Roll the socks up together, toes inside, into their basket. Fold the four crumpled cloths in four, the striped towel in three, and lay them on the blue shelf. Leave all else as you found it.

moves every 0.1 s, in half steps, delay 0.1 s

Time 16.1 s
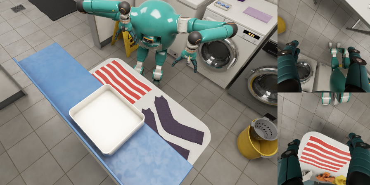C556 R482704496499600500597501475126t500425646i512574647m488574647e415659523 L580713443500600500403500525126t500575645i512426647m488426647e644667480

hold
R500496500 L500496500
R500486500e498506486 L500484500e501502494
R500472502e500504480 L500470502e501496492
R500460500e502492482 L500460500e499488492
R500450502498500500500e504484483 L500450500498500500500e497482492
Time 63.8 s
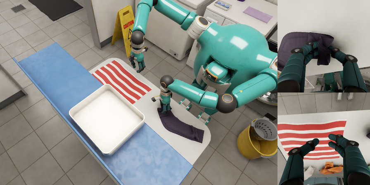C556 R503709437500600501571501430024t500479645i512520647m488520647e522634507 L546742381505598482475518595015t500517645i512485647m488485647e604671352

L502504496t500496500i500506499m500506499
L502504496t500495500i500506500m500506500
L502504496t500494500i500506500m500506500
L502504496t500494500i500506500m500506500
Lt500499499i500501499m500507499
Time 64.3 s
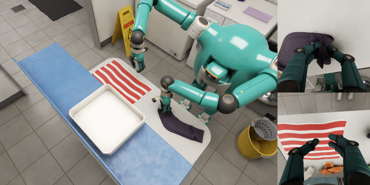C556 R503709437500600501571501430024t500479645i512520647m488520647e522634507 L546742379505598482475519595007t500513647i512489648m488490648e605671351

Lm500508499
L500504498t500495497i500504498m500504498
Lt500481492i500514495m500513494
L500504500t500470484i500522490m500521488
Lt500465479i500526486m500526485
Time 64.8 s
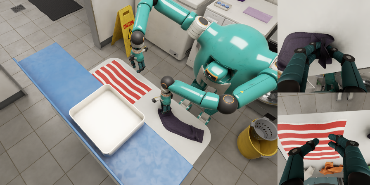C556 R503709437500600501572501430024t500479645i512520647m488520647e522634507 L546742379505598482475519595004t500513646i512491646m488493647e605671351

hold
hold
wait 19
L500498498506500501500
L502494496513500505500
L501492494515498504500
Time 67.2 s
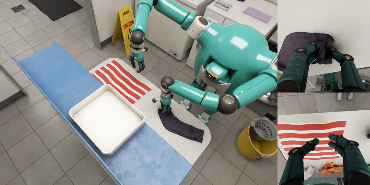C556 R503709437500600501571501430024t500479645i512520647m488520647e522634507 L546742379505598483475518595001t500511646i512493646m488494647e605671350

L501490494515498504500
L502490496517498504500
R500500500 L502490496519498504500
L501488492519498506500
L503488492521498506500
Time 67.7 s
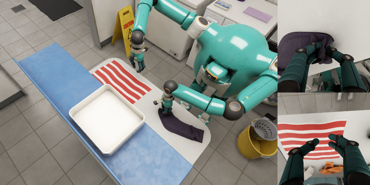C556 R503709437500600501571501430024t500479645i512520647m488520647e522634507 L546739378501600499473502596000t500511646i512493646m488494647e610672342

L503490492523496506500
L503490490523496508500i500524487
L505492487523496510500
L505492487525496509500
L504494485527496509500
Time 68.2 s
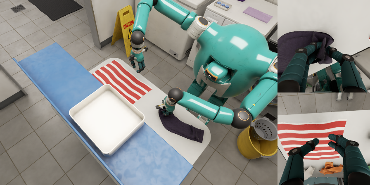C556 R503709437500600501571501430024t500479645i512520647m488520647e522634507 L547736376493598519470480593000t500511646i512493646m488494646e618675334

L504494485527494509500
L506494485527494509500
L506496483529494509500
L506498483529494511500
L506500485527494511500
